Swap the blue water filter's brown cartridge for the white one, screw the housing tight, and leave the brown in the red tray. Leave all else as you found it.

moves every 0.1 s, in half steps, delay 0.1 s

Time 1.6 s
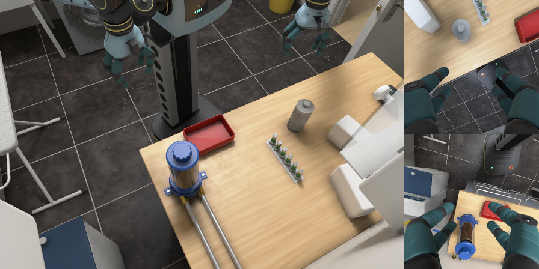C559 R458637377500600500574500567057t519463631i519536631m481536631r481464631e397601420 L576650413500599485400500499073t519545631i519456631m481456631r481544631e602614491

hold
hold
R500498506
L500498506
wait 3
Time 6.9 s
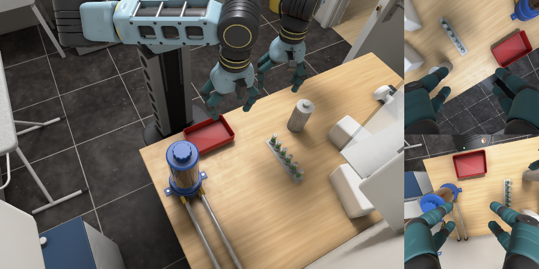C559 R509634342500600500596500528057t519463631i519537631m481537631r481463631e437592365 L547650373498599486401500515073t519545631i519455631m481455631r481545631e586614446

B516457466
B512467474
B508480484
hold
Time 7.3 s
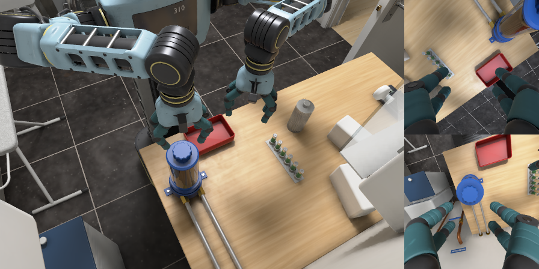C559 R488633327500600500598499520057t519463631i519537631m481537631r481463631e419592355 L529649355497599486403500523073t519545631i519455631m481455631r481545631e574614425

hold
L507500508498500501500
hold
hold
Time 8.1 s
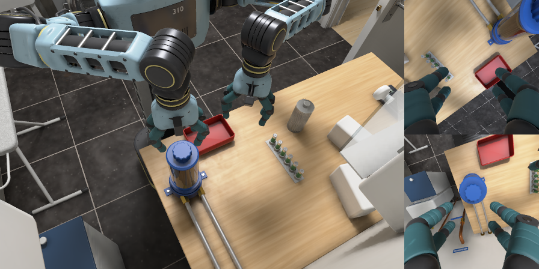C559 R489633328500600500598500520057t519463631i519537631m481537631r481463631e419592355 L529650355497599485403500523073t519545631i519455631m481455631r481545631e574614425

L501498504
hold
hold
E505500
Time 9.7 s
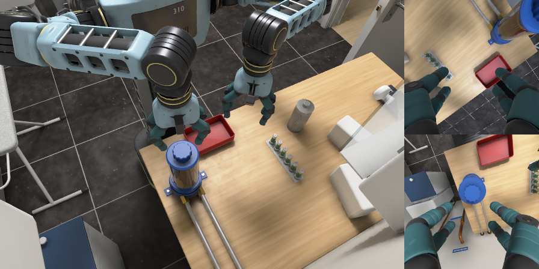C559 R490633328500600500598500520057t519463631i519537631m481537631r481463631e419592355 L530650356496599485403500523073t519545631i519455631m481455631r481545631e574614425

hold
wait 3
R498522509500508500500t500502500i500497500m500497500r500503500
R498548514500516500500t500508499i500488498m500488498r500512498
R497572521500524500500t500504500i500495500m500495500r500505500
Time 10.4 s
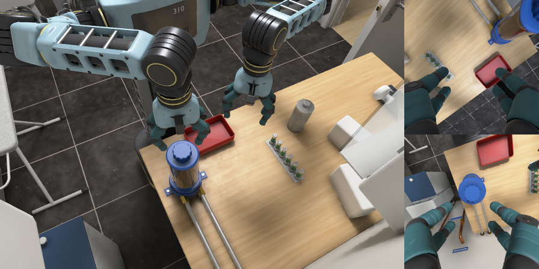C559 R490635329500600500598500518055t519464631i519536631m481536631r481464631e418593355 L530650356496599485403500523073t519545631i519455631m481455631r481545631e574614425

R497584521500526500500t500510499i500485498m500485498r500515498
R497582519500520500500t500497501i500504501m500504501r500496501
R498574511
R497558506
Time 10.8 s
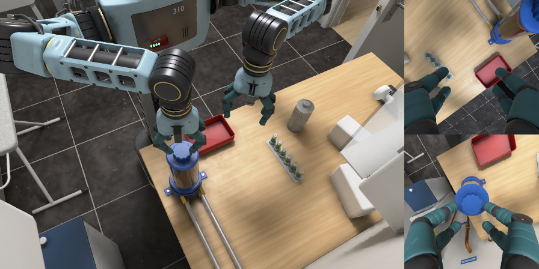C559 R489649332500600500600500504042t519469631i519528631m481528631r481472631e415596353 L530650356496599485403500523073t519545631i519455631m481455631r481545631e574614425

R499546501t500505500i500495500m500495500r500505500
R499530501t500505500i500495500m500495500r500505500
R500516503t500505500i500495500m500495500r500505500
Rt500506500i500495500m500495500r500505500
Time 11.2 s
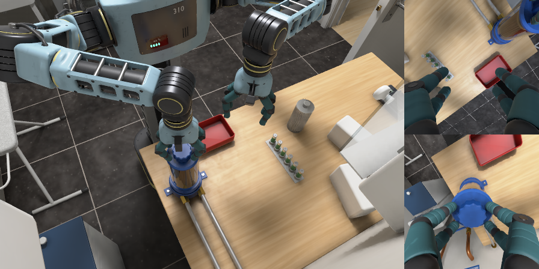C559 R489657332500600500600500504041t519471631i519528631m481528631r481472631e415598351 L530650356496599485403500523073t519545631i519455631m481455631r481545631e574614425

Rt500506500i500495500m500495500r500505500
R499500501t500506500i500495500m500495500r500505500
Rt500506500i500495500m500498500r500505500
Rt500501500i500499500m500500499r500505500
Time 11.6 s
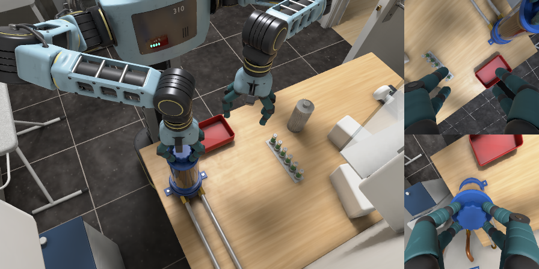C559 R489657332500600500600500504030t519477632i519524632m481525631r481478632e415598351 L530650356496599485403500523073t519545631i519455631m481455631r481545631e574614425

Rt500506498i500492498m500491498r500508498
Rt500516494i500475491m500474491r500523491
Rt500526488i500462480m500462481r500535481
Rt500521491i500468484m500468485r500530485
R497498503500492500500t499519492i500471486m500472487r500527487
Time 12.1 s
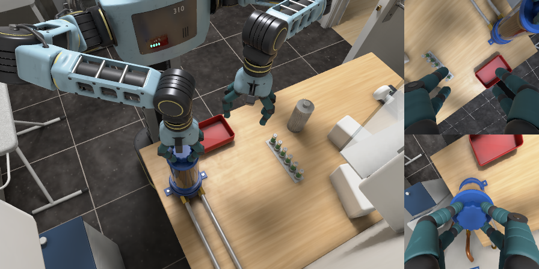C559 R489658332500600500600500504025t519480630i519521631m481521631r481480631e415598351 L530650356496599485403500523073t519545631i519455631m481455631r481545631e574614425

R497498503500452500500t499518493i500472487
R497498503500404500500
R497498503500368500500t499520492i500467484m500469485r500531485
R497498503500354500500t499523490i500464480m500466482r500534481e501518490
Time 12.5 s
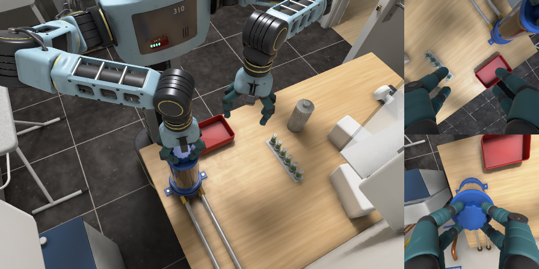C559 R489658332500600500589500546025t520480630i519521631m481521631r481480631e414600350 L530650356496599485403500523073t519545631i519455631m481455631r481545631e574614425

R497496503500350500500t499525488i500461477m500463479r500537478
R497496503500350500500
R497496503500350500500
R497496503499352499500
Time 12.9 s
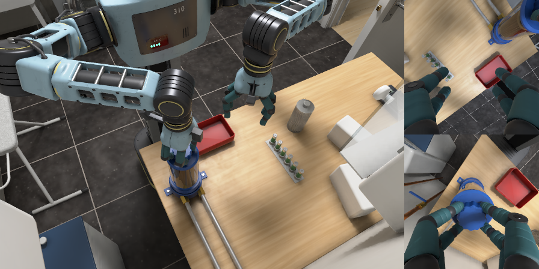C559 R490657332500600501508499600024t520481630i519521631m481521631r481481630e414604348 L530650356496599485403500523073t519545631i519455631m481455631r481545631e574614425

R497496503497352500500
R497496503497352500500
R497496503499352501500e504516493
R496496502500352500500
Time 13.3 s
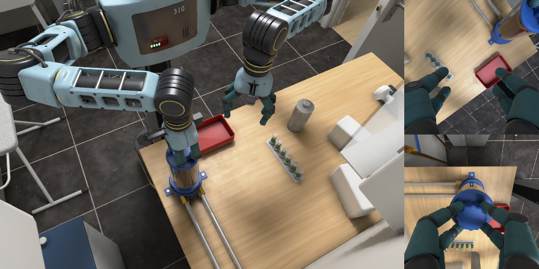C559 R490657332500600500428500569024t520481630i519521631m481521631r481480630e414608347 L530650356496599485403500523073t519545631i519455631m481455631r481545631e574614425

R496496502500352500500
R496496502499352499500
R496496502499352499500e501514496
R496496502499352499500
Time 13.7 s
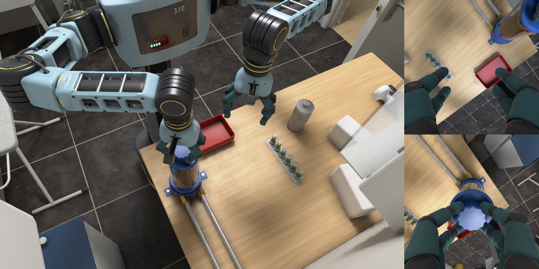C559 R490657332500600500400500498024t520481630i519521631m481520630r481480630e414611345 L530650356496599485403500523073t519545631i519455631m481455631r481545631e574614425

R496496502499352499500
R497496500500352500500
R497496500500352500500e504512496
R497496500500352500500
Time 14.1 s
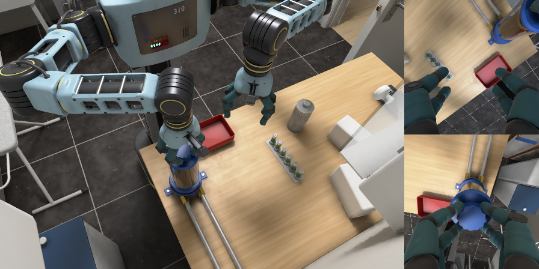C559 R489657332499600500439500421024t520481630i519521631m481520630r481480630e415613345 L530650356496599485403500523073t519545631i519455631m481455631r481545631e574614425

R497496500499352499500
R497496500501352499500
R497496500501352499500
R497496500500352500500e506510497
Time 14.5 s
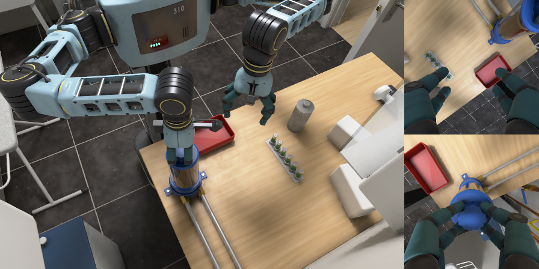C559 R489657332500600500523500403024t520481630i519521631m481520630r481480630e415616344 L530650356496599485403500523073t519545631i519455631m481455631r481545631e574614425

R499496501500360500500
R499498501500374500500t499519492i501470485m501471486r501529485
R499498501500412500500t500506498i500489497m500489497r500511497
R499498501500450500500t500499500i500501500m500501500r500499500
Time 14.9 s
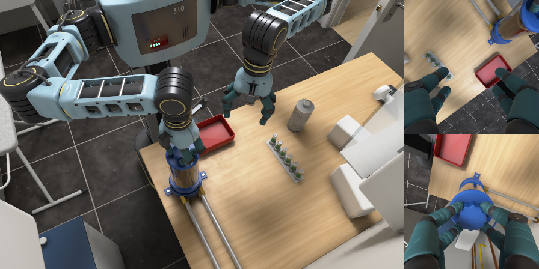C559 R489657332500600500583500445025t520480630i519521631m481521631r481480631e415617343 L530650356496599485403500523073t519545631i519455631m481455631r481545631e574614425

R499498501500478500500t500497500i500503500m500503500r500497500
R499498501500500500500t500496500i500504500m500505500r500496500
R499498501500548500500t499492500i500507500m500508500r500492500
R497498503500596500500t499491501i500508500m500509500r500492500e500488503
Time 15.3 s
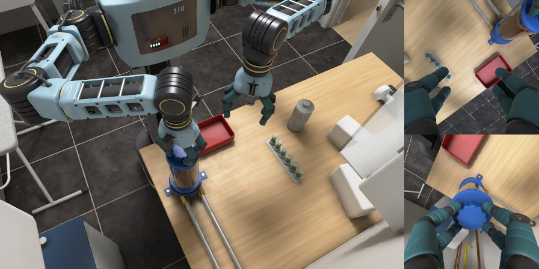C559 R489657332500600500580500440038t520473630i519527631m481527631r481473631e415617343 L530650356496599485403500523073t519545631i519455631m481455631r481545631e574614425

R499500504501632499500t499494501i500505500m500505500r500495500
R499498504500644500500t499498500i500502500m500501500
R500498503500648500500
R500498503500648500500t500501500i500499500e502486504
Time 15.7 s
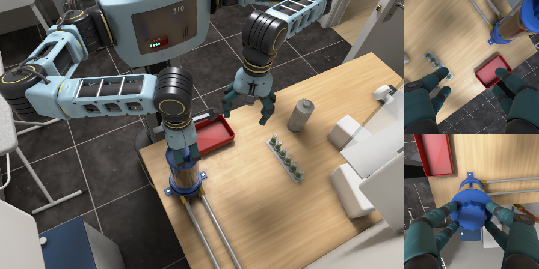C559 R489657332500600500507500400045t519469631i519531631m481530631r481470631e415615344 L530650356496599485403500523073t519545631i519455631m481455631r481545631e574614425

R499498501500648500500
R499500501500648500500
R499498501500648500500
R500498503499648499500e500482506
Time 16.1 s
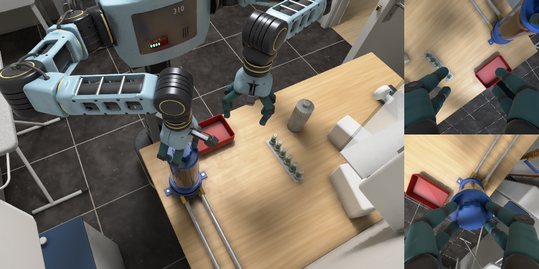C559 R489657332500600500427500432044t519470631i519530631m481530631r481470631e415613345 L530650356496599485403500523073t519545631i519455631m481455631r481545631e574614425

R500498503500648500500
R499498504500648500500
R497500503500648500500
R499498501500648500500e502482507
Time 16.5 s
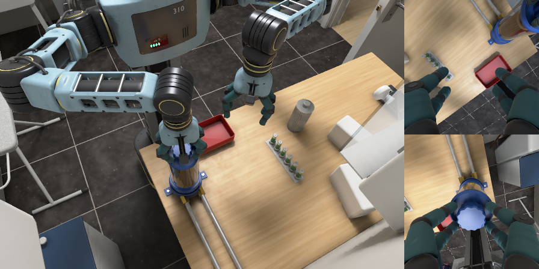C559 R489657332500600500401500514044t519470631i519530631m481530631r481470631e414610346 L530650356496599485403500523073t519545631i519455631m481455631r481545631e574614425

R499500501500648500500
R500498503500648500500
R500498503500648500500
R500498503500648500500
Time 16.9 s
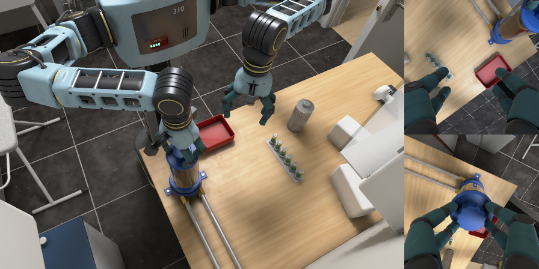C559 R489657332500600500440500580044t519470631i519530631m481530631r481470631e414607347 L530650356496599485403500523073t519545631i519455631m481455631r481545631e574614425

R499498501500648500500e505478510
R499498501501644501500
R499500504501622501500
R500500503500594500500t500505500i500495500m500495500r500505500
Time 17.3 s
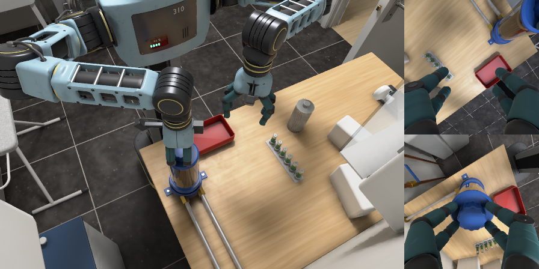C559 R489657332500600500520500598044t519470631i519530631m481530631r481470631e414604348 L530650356496599485403500523073t519545631i519455631m481455631r481545631e574614425

R500498503500560500500
R499498501500534500500t500505500i500495500
Rt500505500i500495500m500495500r500505500
R499500501500506500500t500505500i500495500m500495500r500505500
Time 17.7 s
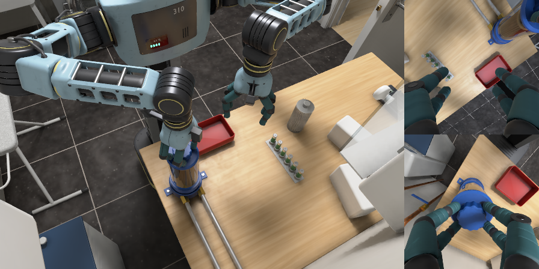C559 R489657332500600500547500589032t519476631i519525631m481526631r481475631e414603349 L530650356496599485403500523073t519545631i519455631m481455631r481545631e574614425

Rt500505500i500495500m500501500
Rt500501500i500498500m500498500r500501500
Rt500510496i500483494m500482494r500516494
Rt500518492i500471487m500469487r500528488
R500498503500472500500t500519492i500471486m500470487r500528487
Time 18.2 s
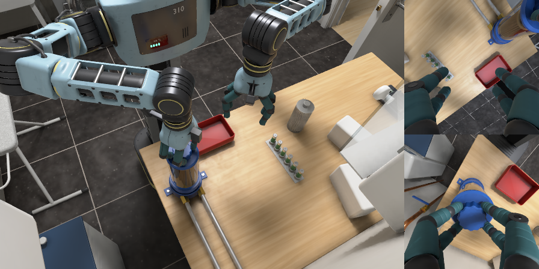C559 R489657332500600500547500588024t519481630i519521631m481522630r481479630e414603349 L530650356496599485403500523073t519545631i519455631m481455631r481545631e574614425

R499498501500426500500
R499496501499384499500t499517493i500471486m500471487r500528487e501514493
R497496503499360499500t499518493i500469485m500469486r500530486
R497496503500354500500t499521491i500466482m500466483r500533483
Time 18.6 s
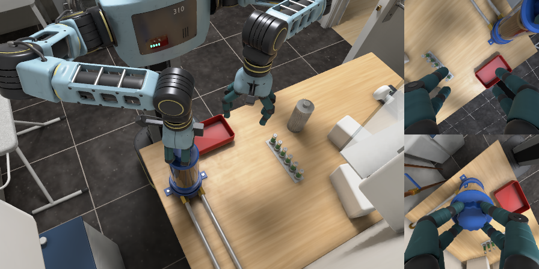C559 R489657332500600500493500600024t520481630i519521630m481522630r481480630e414605348 L530650356496599485403500523073t519545631i519455631m481455631r481545631e574614425

R497496503500352500500t499523489i500463479m500463480r500537480
R497496503500352500500m500463479r500537479e504516493
R497496503499352499500
R497496503499352499500
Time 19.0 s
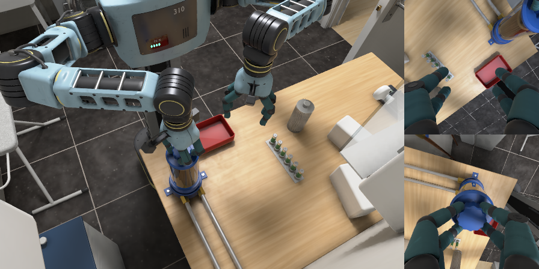C559 R490657332500600501418500557023t520481630i519520630m481521630r481480630e414608346 L530650356496599485403500523073t519545631i519455631m481455631r481545631e574614425

R497496503499352499500
R497496503499352499500
R497496503499352499500e504512496
R497496503499352499500
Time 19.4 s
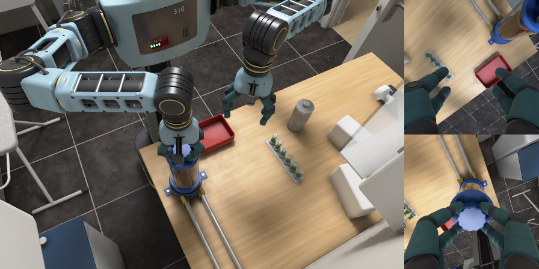C559 R490656332500600500404500472023t520481630i519520630m481521630r481480630e414611345 L530650356496599485403500523073t519545631i519455631m481455631r481545631e574614425

R497496503499352499500
R496496502500352500500
R496496502500350500500
R496496502500350500500e503508497
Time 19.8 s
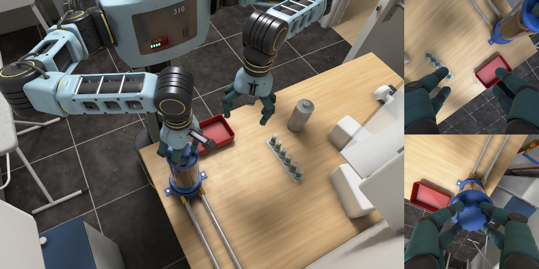C559 R490656332500600500462500408023t520481630i519520630m481521630r481480630e415614344 L530650356496599485403500523073t519545631i519455631m481455631r481545631e574614425

R496496502499352499500
R496496502499352499500
R496496502500352500500
R497496500500358500500
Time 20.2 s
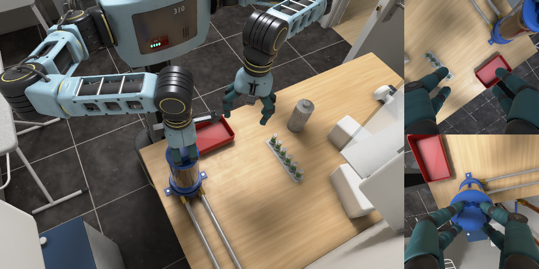C559 R490656332500600500548500412023t520481630i519520630m481521630r481480630e415616344 L530650356496599485403500523073t519545631i519455631m481455631r481545631e574614425

R497496500500370500500
R497496500500400500500t499512496i500479492m500480492r500520492
R497496500500436500500t501500500i500500499m500499500r500499500
R497498500500468500500t500498500i500502500m500502500r500498500
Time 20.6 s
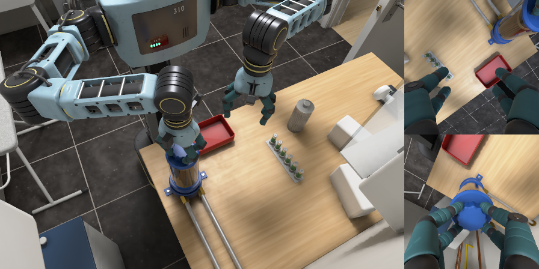C559 R489656332500600500591500459025t520480630i519521631m481522630r481479630e415618343 L530650356496599485403500523073t519545631i519455631m481455631r481545631e574614425

Rt500496500i500504500m500504500r500496500
R499498501500524500500t499492500i500507500m500507500r500494500
R499498501500574500500t499491500i500508500m500508500r500493500e500488503
R499498501500616500500t498492500m500504500
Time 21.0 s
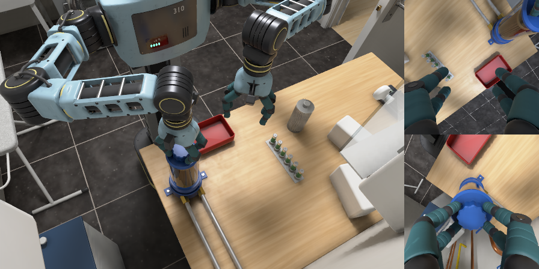C559 R489656332500600500586500450039t520473630i519528631m481529631r481473630e415617343 L530650356496599485403500523073t519545631i519455631m481455631r481545631e574614425

R499498504500640500500t499497501i500502501
R499498504500646500500
R499500504500648500500t500501501r500500501e499486504
R499500501500648500500
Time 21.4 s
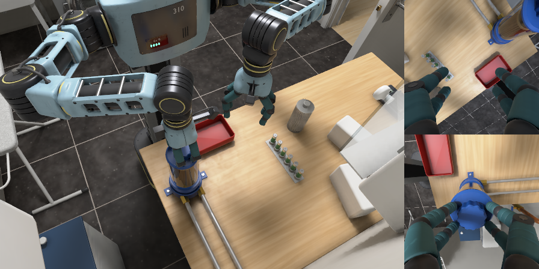C559 R489656332500600500519500402045t519469631i519530632m481530631r481470631e415615344 L530650356496599485403500523073t519545631i519455631m481455631r481545631e574614425

R499498501499648499500
R499498501500648500500
R499498504500648500500
R500498503500648500500e500484506
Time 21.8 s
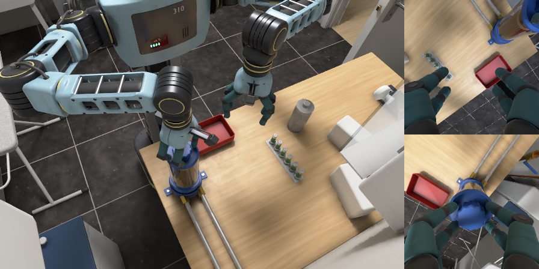C559 R489656332500600500435500424044t519470631i519530632m481530631r481470631e415613345 L530650356496599485403500523073t519545631i519455631m481455631r481545631e574614425

R500498503500648500500
R499498501500648500500
R499500501500648500500
R500498503500648500500e502482507
